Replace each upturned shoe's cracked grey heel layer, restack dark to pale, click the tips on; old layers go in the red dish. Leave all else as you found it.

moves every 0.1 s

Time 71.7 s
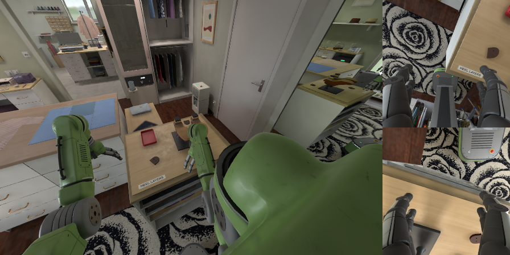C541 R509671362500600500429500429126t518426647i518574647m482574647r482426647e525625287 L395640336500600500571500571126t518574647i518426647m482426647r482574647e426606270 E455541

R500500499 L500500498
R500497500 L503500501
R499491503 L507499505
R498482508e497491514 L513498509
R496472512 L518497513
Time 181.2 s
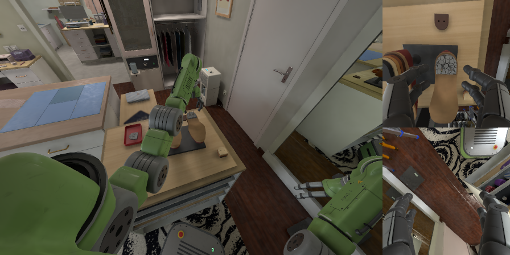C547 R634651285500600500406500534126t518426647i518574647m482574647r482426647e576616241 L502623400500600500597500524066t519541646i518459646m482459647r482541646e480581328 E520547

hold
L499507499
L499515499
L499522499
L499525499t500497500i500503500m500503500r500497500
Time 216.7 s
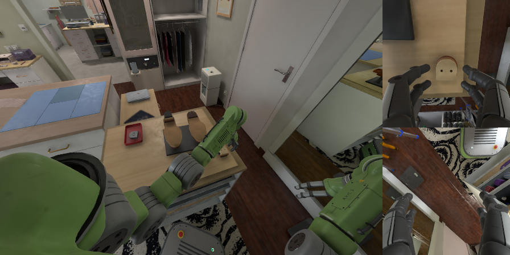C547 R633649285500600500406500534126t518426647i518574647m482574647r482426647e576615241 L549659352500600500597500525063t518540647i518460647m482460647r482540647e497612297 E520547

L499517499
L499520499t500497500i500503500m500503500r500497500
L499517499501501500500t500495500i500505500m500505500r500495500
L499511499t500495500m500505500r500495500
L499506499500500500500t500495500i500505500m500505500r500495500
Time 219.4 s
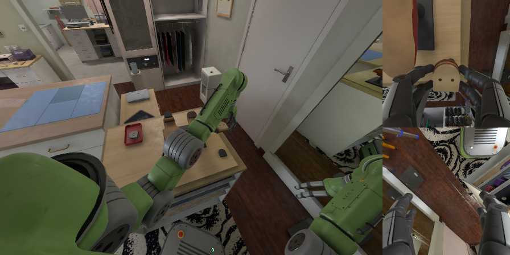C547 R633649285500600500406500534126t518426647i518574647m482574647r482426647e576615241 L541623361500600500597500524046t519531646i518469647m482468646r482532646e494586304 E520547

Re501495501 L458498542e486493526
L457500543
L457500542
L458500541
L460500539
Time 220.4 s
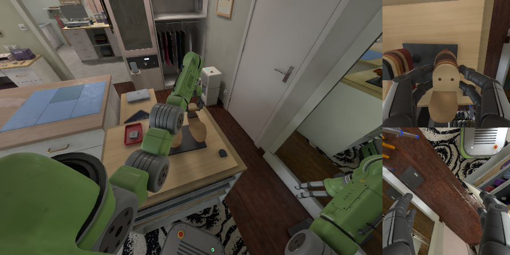C547 R634649284500600500406500534126t518426647i518574647m482574647r482426647e576615241 L504622399500600499597500524046t519531646i518469647m482468646r482532646e481578328 E520547

L498500500
hold
hold
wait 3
L500501498
hold
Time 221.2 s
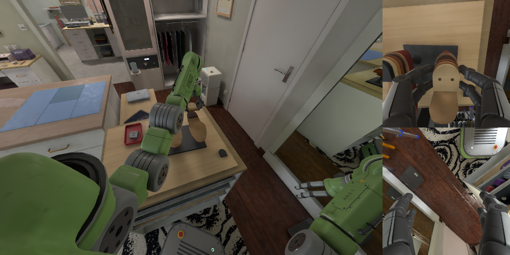C547 R634649285500600500406500534126t518426647i518574647m482574647r482426647e576615241 L503622400500600500597500524046t519531646i518469647m482468646r482532646e481579328 E520547

hold
hold
L499502497
L499504496500499500500
L500505496
L500506497
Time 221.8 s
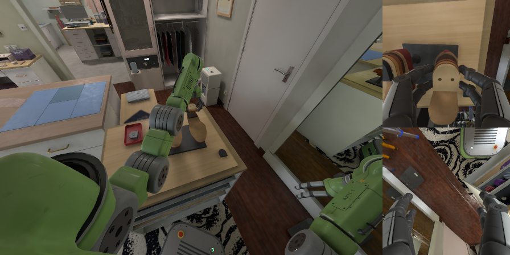C547 R634649285500600500406500534126t518426647i518574647m482574647r482426647e576615241 L503623399500600500597500525046t519531646i518469647m482468646r482532646e481580327 E520547

L499506499
L499506499
L499504499
hold
hold
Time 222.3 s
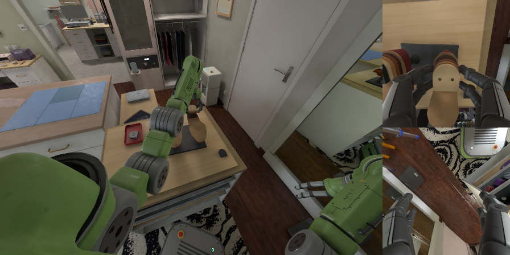C547 R634649285500600500406500534126t518426647i518574647m482574647r482426647e576615241 L504625399500600500597500525046t519531646i518469647m482468646r482532646e481582327 E520547

L499507498
L499514498
L499517499
L499515499t500488497i500518495m500519495r500481495
L499509499t500496499i500506499m500506499r500494499
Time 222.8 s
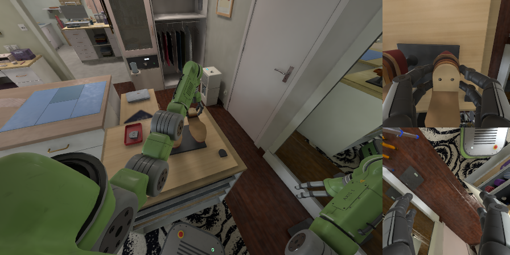C547 R634649285500600500406500534126t518426647i518574647m482574647r482426647e576615241 L504632399500600500597500525046t519531646i518469647m482468646r482532646e481586327 E520547

Lt500501500i500499500m500499500r500501500
Lt500501500i500499500m500499500r500501500
Lt500502500i500498500m500498500r500502500
Lt500502500i500498500m500498500r500502500
Lt500506500i500494500m500495500r500505500
Lt500505500i500495500
Lm500497500r500503500
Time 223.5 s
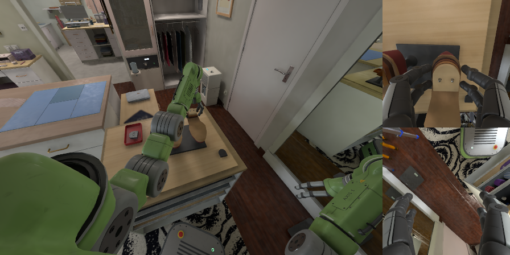C547 R634649285500600500406500534126t518426647i518574647m482574647r482426647e576615241 L504632399500600500597500525058t519537646i518463647m482462647r482538647e481587327 E520547

hold
hold
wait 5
L499494498
L499487498
L500479498
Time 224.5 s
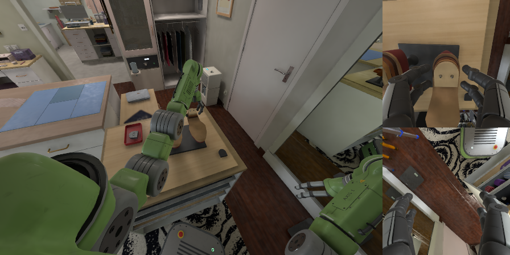C547 R634649285500600500406500534126t518426647i518574647m482574647r482426647e576615241 L504628399500600500597500525061t519538646i518462647m482461647r482539646e481585327 E520547

L502475496t500497500i500503500m500503500r500497500
L508481490t500498500
L514490483t500492499i500511498m500511498r500489498
L523497474t500499500i500501500m500501500r500499500
L530500467t500493499i500510499m500510499r500491499
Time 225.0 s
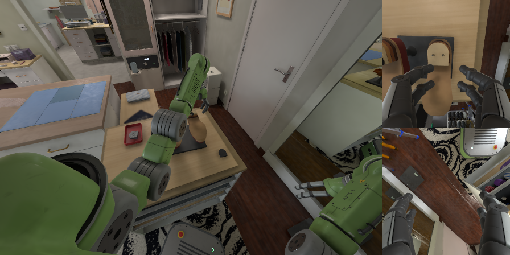C547 R634649285500600500406500534126t518426647i518574647m482574647r482426647e576615241 L512621390500600500597500525050t519533646i518468646m482467646r482533646e484581322 E520547

L536501461t500501501i500497501m500498501r500502501
L539501457r500502501
L540501456
L540502457
L540505458
